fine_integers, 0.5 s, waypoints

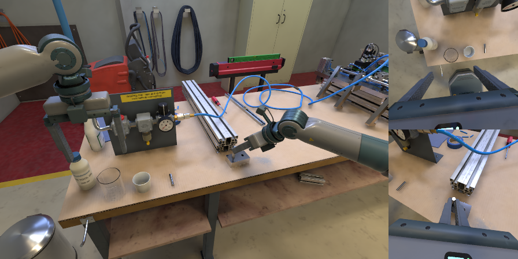R 662 -351 78, 56 32 -77, 36 -93 -12, 11. L 601 123 230, 0 0 -100, 0 -100 0, 128. Camera 139 -25 586, 79 -22 -57, -27 -96 0
66199,-35142,7797,-27132,-4450,-9367,1075,60091,12318,23012,-31398,-12,20,12800

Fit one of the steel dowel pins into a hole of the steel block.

66295,-35182,7282,-27162,-4585,-9687,0,60142,12304,22970,-31406,-14,17,12800
